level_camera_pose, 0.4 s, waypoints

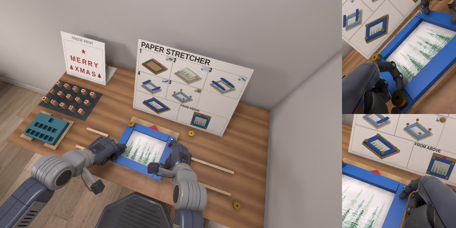R 6 624 152, -40 90 15, 35 0 94, 44, tips 18 7 124, 15 89 124, 6 43 74, -10 40 66, -22 39 59. L -195 637 149, 0 100 0, -55 0 -83, 12, tips 7 -28 106, 28 -66 108, 7 -45 70, -10 -41 62, -22 -40 56. Base. Camera 1470, 3 88 47, 100 -4 0
R501656288460590515535500594044t500500500i500500500m500500500r500500500l500500500 L451659287500600500445500417012t500500500i500500500m500500500r500500500l500500500 B500500500

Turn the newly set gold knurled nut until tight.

R501658287460591513535502594044t498499500i499498500 L451659287500600500445500417011t512499499i489503499m500500499l501500499
